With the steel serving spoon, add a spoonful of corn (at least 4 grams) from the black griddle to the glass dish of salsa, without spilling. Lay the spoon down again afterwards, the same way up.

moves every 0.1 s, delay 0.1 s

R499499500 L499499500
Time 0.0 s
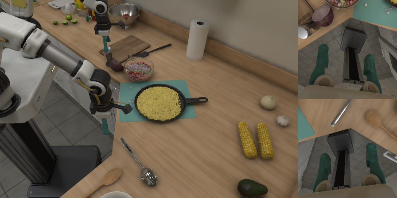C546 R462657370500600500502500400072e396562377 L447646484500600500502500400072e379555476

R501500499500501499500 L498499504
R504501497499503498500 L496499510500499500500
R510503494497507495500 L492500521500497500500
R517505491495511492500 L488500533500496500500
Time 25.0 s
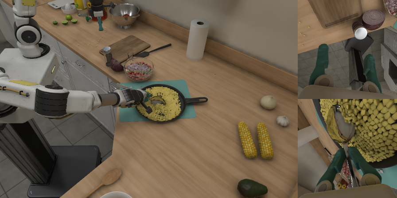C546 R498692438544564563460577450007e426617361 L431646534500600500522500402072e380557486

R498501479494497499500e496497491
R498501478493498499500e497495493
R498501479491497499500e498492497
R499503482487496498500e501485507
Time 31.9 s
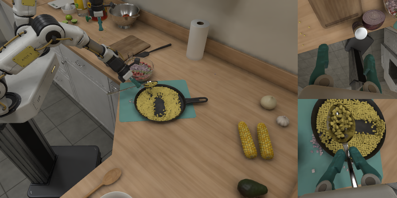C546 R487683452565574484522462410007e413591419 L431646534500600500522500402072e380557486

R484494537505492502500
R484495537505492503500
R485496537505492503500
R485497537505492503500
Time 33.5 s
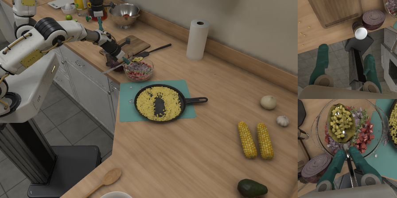C546 R470680496553583519552486416007e410597427 L431646534500600500522500402072e380557486

hold
hold
hold
hold
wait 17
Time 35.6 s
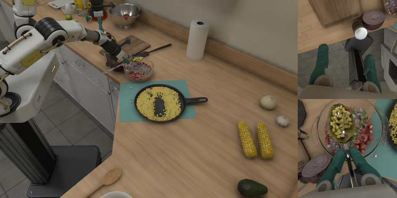C546 R471680496553583519552486416007e410597427 L431646534500600500522500402072e380557486

hold
hold
hold
hold
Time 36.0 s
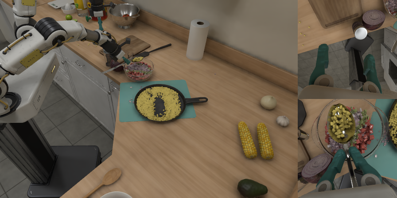C546 R471680496553583519552486416007e410597427 L431646534500600500522500402072e380557486

hold
hold
hold
hold
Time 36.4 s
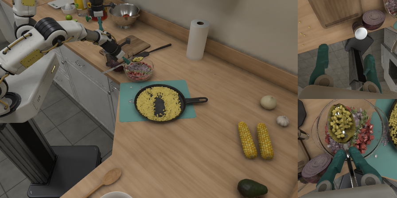C546 R471680496553583519552486416007e410597427 L431646534500600500522500402072e380557486

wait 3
R498499500502500502500
R498498500504501504500
R499498500507502508500
R499498500510504512500e515506484
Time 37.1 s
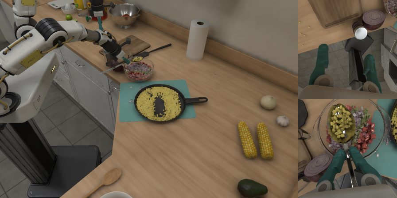C546 R470680497550584521552490415007e411597426 L431646534500600500522500402072e380557486

R499498501512504515500
R499497501513505515500
R499496501514505515500
R498497501514506515500
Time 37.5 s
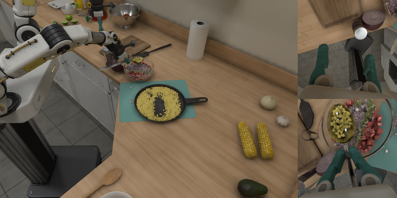C546 R470679497535588532547513412007e417599419 L431646534500600500522500402072e380557486

R499496501514506515500
R499496501514506515500
R499495501514507514500
R499496501514507514500
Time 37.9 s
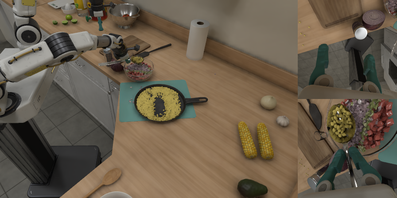C546 R470678498520587546534538414007e422603413 L431646534500600500522500402072e380557486

R499495501514507513500
R499495500514508513500
R499494500514508513500
R500493501514509513500
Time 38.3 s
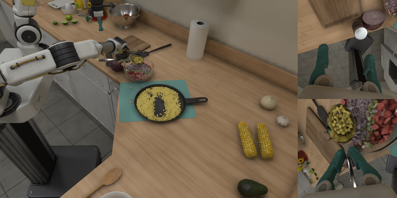C546 R470677499511580559516558420007e425607406 L431646534500600500522500402072e380557486

R500493501514509513500
R499494500514509513500
R499494500515509512500
R499494500514509512500
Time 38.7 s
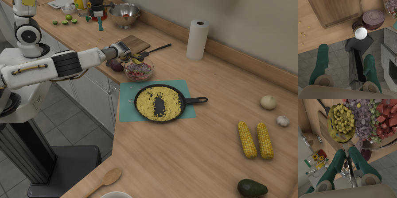C546 R470675500506569572495572431007e428612400 L431646534500600500522500402072e380557486

R500494500514510511500
R499494500514510511500
R500495500514511511500
R500495500514511511500
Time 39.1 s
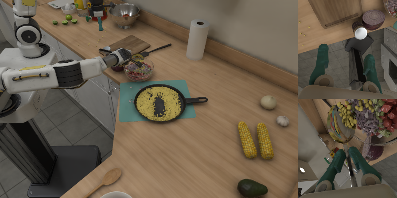C546 R471673500507555583475582448007e430617394 L431646534500600500522500402072e380557486

R500495500514511511500
R500495500514511510500
R500496499514512510500
R500496499514512510500
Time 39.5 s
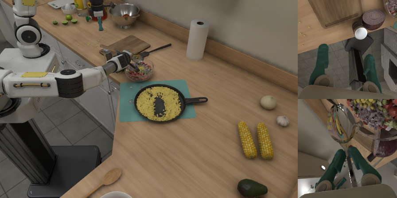C546 R471671501513541590456584468007e430624388 L431646534500600500522500402072e380557486

R499496499512511509500
R500496499511510508500
R499497499508507505500
R499498499505505503500
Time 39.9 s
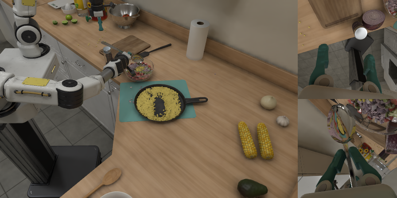C546 R472670501522529593443581489007e429632384 L431646534500600500522500402072e380557486

hold
R499499499501501501500
hold
hold
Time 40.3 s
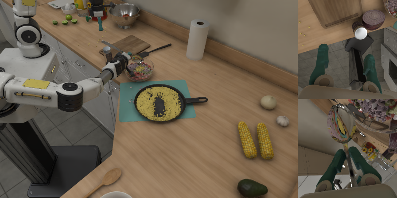C546 R472670501525526593441580493007e429635383 L431646534500600500522500402072e380557486

hold
R498497497499500498500
R498495493496501496500
R498492485492502493500
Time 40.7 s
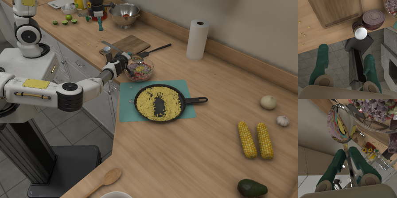C546 R472670500525527593442581492007e429635383 L431646534500600500522500402072e380557486

R498491478488503491500
R499494473485504490500
R499498470483505490500
R501502467482506491500e490434511
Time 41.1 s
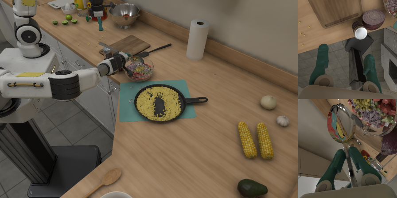C546 R471668492533538586451585481007e430618380 L431646534500600500522500402072e380557486

R501503466481506492500e486438517
R503503464481507493500e482444520
R503504461481507494500e479450521
R503504458481507495500e476456522
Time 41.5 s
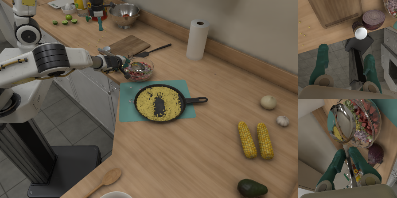C546 R472670479544553572458583464007e426595384 L431646534500600500522500402072e380556486

R504504454481508496500e475461522
R505504450481508497500
R505504447482508498500
R506505444483507499500
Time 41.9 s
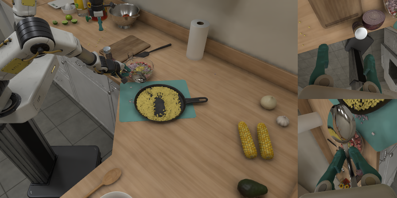C546 R474672461554566553458575449007e417580391 L431646534500600500522500402072e380557486

R506506443484507500500
R506506443486507500500
R505506444487506501500
R505506444488506501500
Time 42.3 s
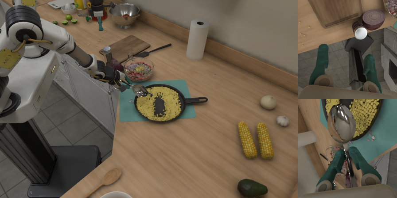C546 R477674439558574534453564439007e410573393 L431646534500600500522500402072e380557486

R506506444488506502500
R506507444488506502500
R506507444488506502500
R506507444489506502500
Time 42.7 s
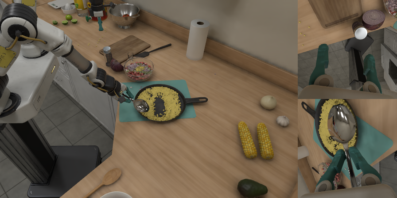C546 R479677418558580517447553434007e408571393 L431646534500600500522500402072e380557486

R506507444489506502500
R506507445489506503500
R506507445489507503500
R505508446489507503500
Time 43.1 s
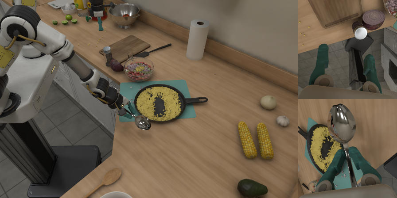C546 R482680397556583501440541431007e409572392 L431646534500600500522500402072e380557486

R506508446489507503500
R506509447489507504500
R507509447488507505500
R507511449487508506500
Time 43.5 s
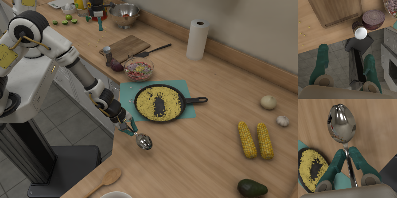C546 R485684376551585484432529432007e413576394 L431646534500600500522500402072e380557486

R507512450487509506500
R507515454486510507500
R507517459486511508500
R506518466486510508500
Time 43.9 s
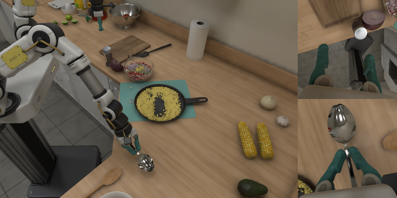C546 R488690358540585464422510438007e419587401 L431646534500600500522500402072e380557486

R505518472488508507500
R503519479492505504500
R502519484496503502500
R500516489
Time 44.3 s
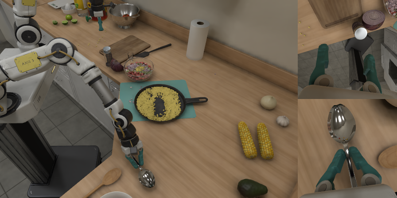C546 R491697347528582450416496446007e424605408 L431646534500600500522500402072e380557486

R499512493
R499508497500500500500
R499504499
hold
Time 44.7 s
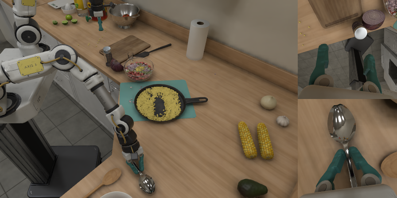C546 R491702345528581449415495447007e426610406 L431646533500600500522500402072e380557486

R499500499
hold
hold
R499500499500500500525
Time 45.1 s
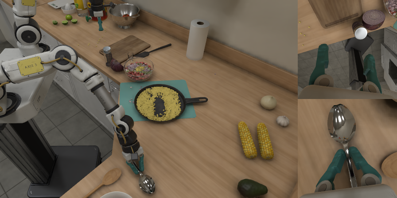C546 R491702345528581449416495447007e426610406 L431646534500600500522500402072e380557486

hold
hold
hold
hold
R499499500
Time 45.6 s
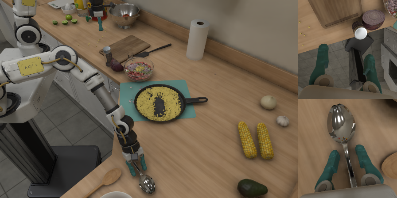C546 R491702345527581449416495447032e426611406 L431646534500600500522500402072e380557486

hold
R499494500
R498488500
R497477503
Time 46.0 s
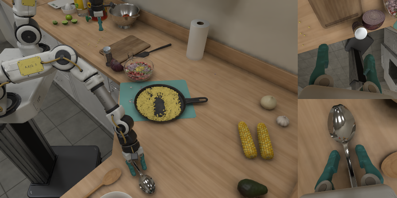C546 R491701345528581449416495447032e426610406 L431646534500600500522500402072e380557486

R495468506500500500540
R493461510
R490459514
R488460516
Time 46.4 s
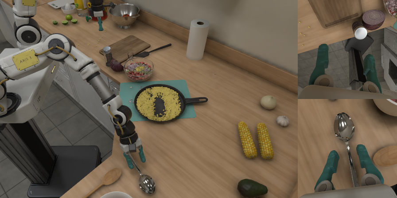C546 R489689348528581449416495446046e423601409 L431646534500600500522500403072e380557486

R488464518
R489472515
R492481511
R495490505
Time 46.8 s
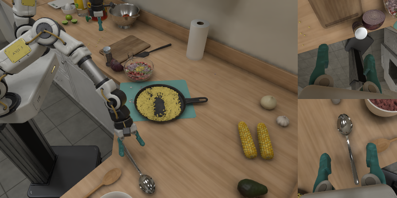C546 R485676354528581449416495446072e415591415 L431646534500600500522500402072e380557486

hold
hold
hold
R499499500
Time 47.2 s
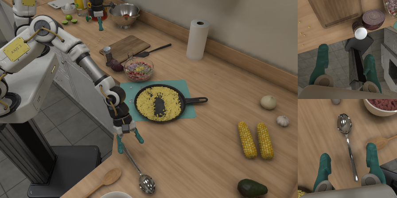C546 R484675355528581449416495447072e414589416 L431646534500600500522500402072e380557486

hold
hold
hold
hold
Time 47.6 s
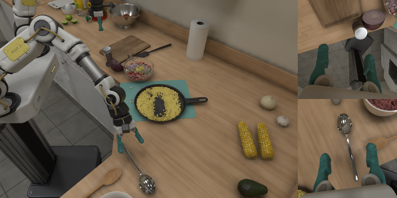C546 R484674355527581449416495447072e414589416 L431646534500600500522500402072e380557486

hold
hold
hold
hold
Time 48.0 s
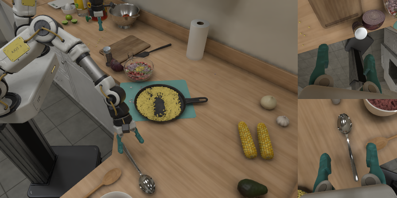C546 R484675355527581449416495447072e414589416 L431646534500600500522500402072e380557486

hold
hold
hold
hold
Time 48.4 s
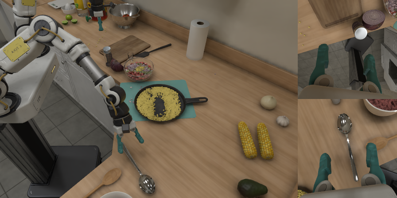C546 R484675355527581449416495447072e414589416 L431646534500600500522500402072e380557486

hold
hold
hold
hold
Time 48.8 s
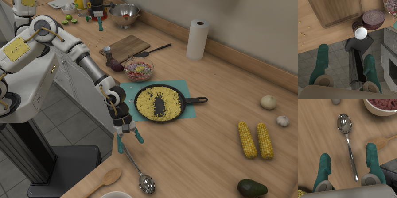C546 R484675355528581449416495447072e414589416 L431646534500600500522500402072e380557486

hold
hold
hold
hold
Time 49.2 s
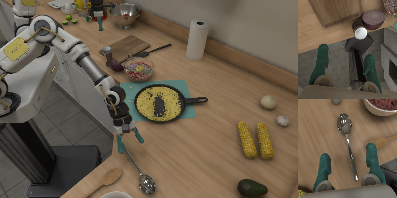C546 R484675355528581449416495447072e414589416 L431646534500600500522500402072e380557486

done
